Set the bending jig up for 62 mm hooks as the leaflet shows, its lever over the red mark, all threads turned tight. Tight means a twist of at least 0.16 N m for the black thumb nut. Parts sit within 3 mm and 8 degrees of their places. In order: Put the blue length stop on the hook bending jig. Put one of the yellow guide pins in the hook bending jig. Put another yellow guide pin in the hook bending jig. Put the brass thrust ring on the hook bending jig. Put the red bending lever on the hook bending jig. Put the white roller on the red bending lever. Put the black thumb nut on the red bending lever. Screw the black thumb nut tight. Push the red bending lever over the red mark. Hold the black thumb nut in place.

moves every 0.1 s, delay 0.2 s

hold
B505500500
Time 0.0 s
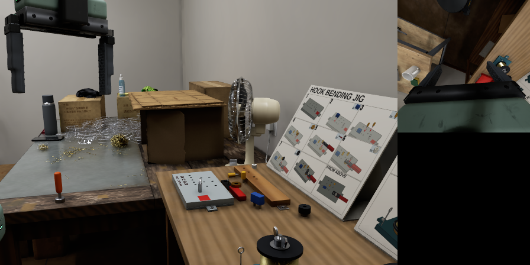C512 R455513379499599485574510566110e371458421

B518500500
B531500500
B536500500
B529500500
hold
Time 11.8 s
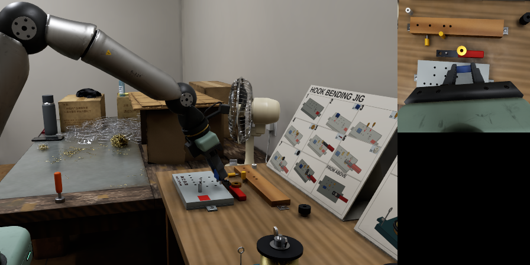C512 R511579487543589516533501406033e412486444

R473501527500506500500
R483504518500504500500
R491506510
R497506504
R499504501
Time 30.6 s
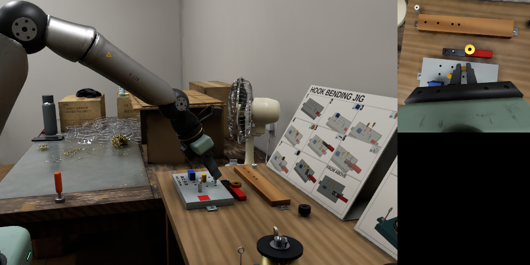C512 R513582488546586520539500408012e416487438

hold
R500501500
R500502500
R500504500
R500505500
R500504500
R500503499
hold
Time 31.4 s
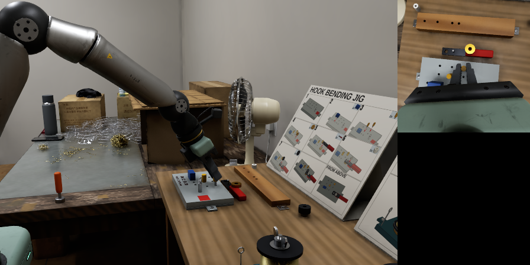C512 R513583488546586520540500408012e417488438

hold
hold
R500503500
R500505500
R499505500
R499504500
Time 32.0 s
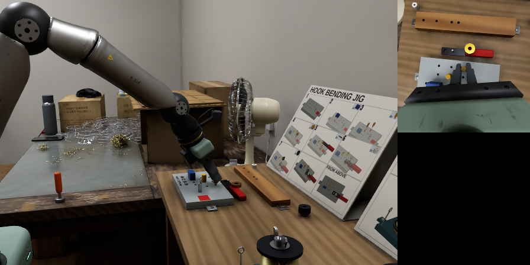C512 R513584488546586520540500408012e417488438

hold
hold
hold
R500501500500500500515
hold
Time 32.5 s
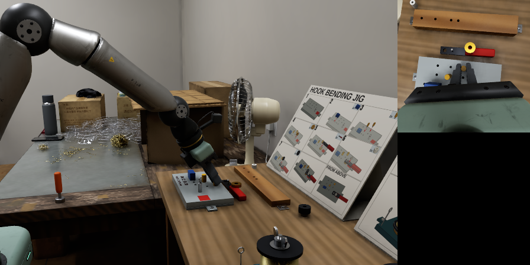C512 R513586488547586520539500408012e418488438

hold
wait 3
R499496500
R498492499
R498487498
R501483498500499501500e497497491
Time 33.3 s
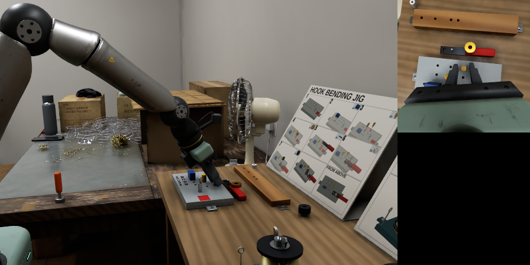C512 R512585488547586520539500408027e417488438

R509483500499496502500
R519487500499494502516
R526492501499492502500
R528496501499492503500
R522502502499494502500
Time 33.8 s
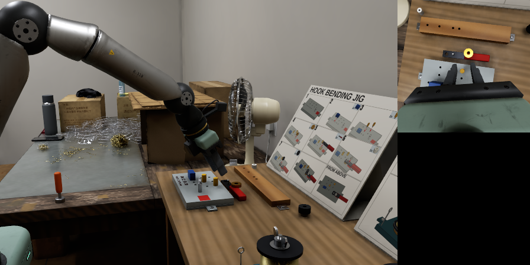C512 R518577487543588522545500411043e422490434

R513506502499497501500
R506506501
R503505501
hold
R500500500
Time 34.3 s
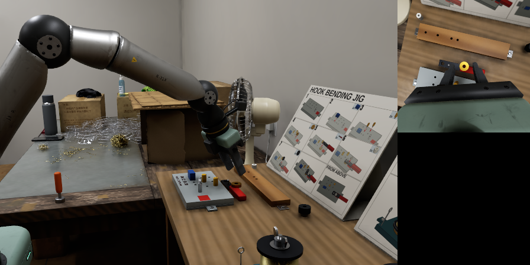C512 R526579488539589523552500415043e429495433

hold
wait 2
R501506501
R502512502
R503516502
R503516502
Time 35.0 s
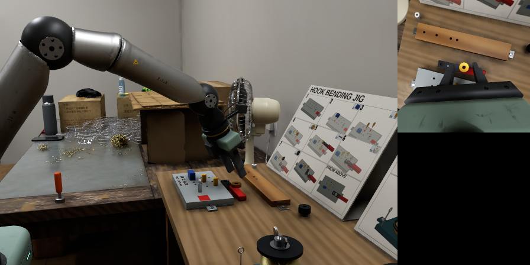C512 R527582489539589524552500415043e431496434

R502514501
R501510501
R501505501
hold
hold
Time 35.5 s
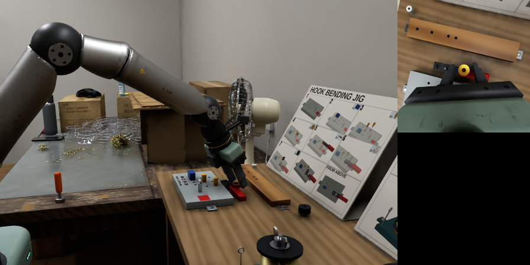C512 R528588489539589524552500415043e433498435

R500500500500500500475
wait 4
R500500500500500500490
hold
hold
R500497500
R500494500
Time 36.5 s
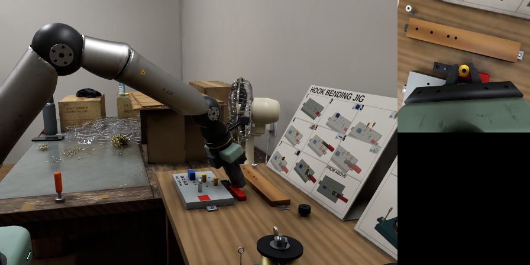C512 R528588489539589524552500415025e434498435

R498489499
R496485498
R487482494
R477483489
R466484483
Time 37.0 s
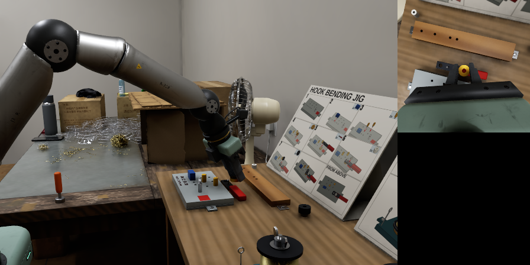C512 R526583489539589524552500415025e431496434

R460486480
R461489481500501501500
R467493484
R478499489
R488503495
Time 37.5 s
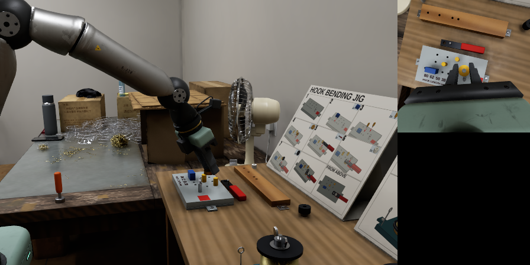C512 R506575479539589523551500414025e410484429

R496505499
R499503500
R500502500
hold
hold
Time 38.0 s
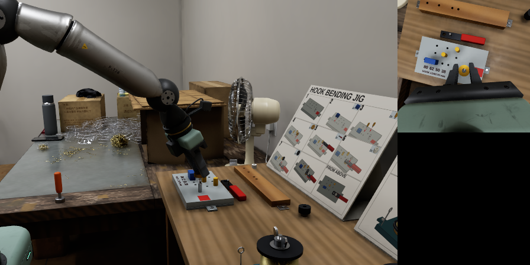C512 R503577477539589523551500414025e408483429

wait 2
R500501499
R500502499
R500503500
R500505500
R500506500
R500507500
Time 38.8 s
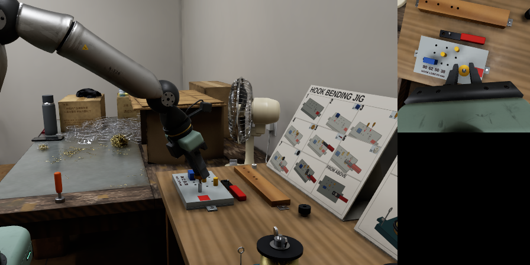C512 R503578477539589523551500414025e408483429

R500510500
R500512500
R500513500
R499516500
R499511500
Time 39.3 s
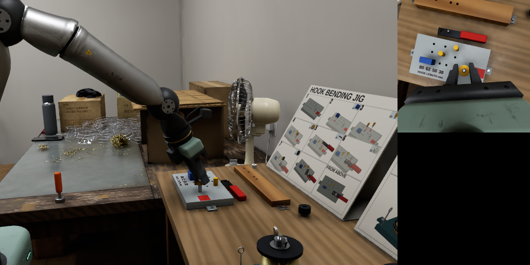C512 R503583477539589523551500414025e411484429

R499507500
hold
hold
hold
R499501500500500500517
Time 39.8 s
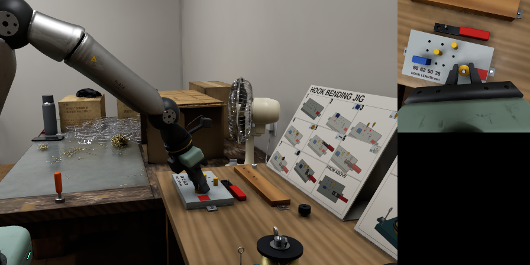C512 R503587477539589523551500414025e413485429

hold
R500500499
hold
hold
hold
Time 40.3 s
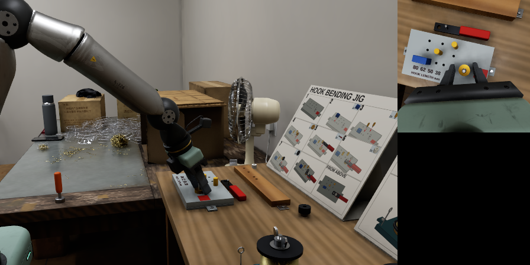C512 R503587477539589523551500414042e413485429

R499497500
R499494500
R498489499499499500500
R498485499499498501500
R502485501498492501500
R507490503495486502500
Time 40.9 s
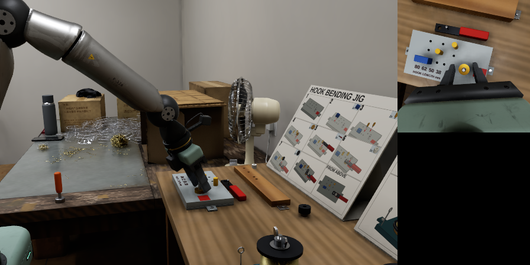C512 R502584477538589523552500415042e410484429

R513495507493479503500
R517498510491473504489e533517490
R519501509490470504500
R519501510490469504500
R519501511490469504500
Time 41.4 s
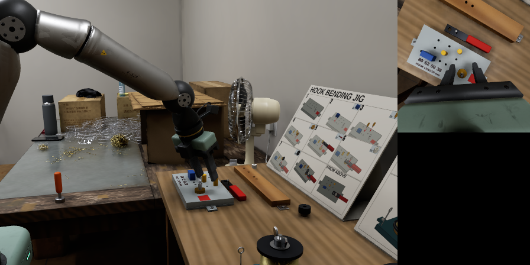C512 R507580480527593524576495435031e419488426

R520501509490470504500
R520501509490470504500
R519501508490470504500
R517503507492474504500
R514504506493479503500
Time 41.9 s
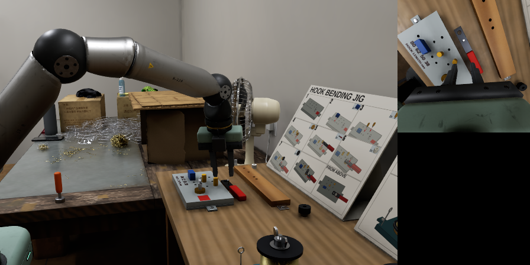C512 R518580485507599515599495489031e439503428

R509506504495486501500
R504507503498493500500
R502506500
R501505500
hold
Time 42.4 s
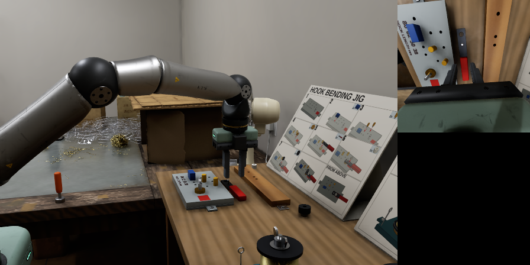C512 R524582487499600505597500524031e450514435

hold
hold
R500506500
R500512500
R500516501
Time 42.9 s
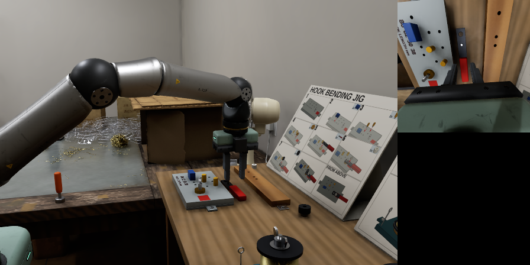C512 R524584487499600505597500524031e450515435

R500516501
R500514500
R500511500
hold
hold
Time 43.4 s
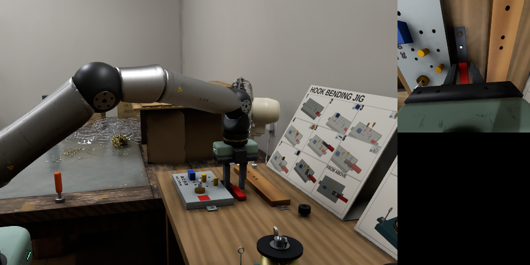C512 R524592487499600505597500524031e451517435

R500500500500500500480
hold
hold
hold
hold
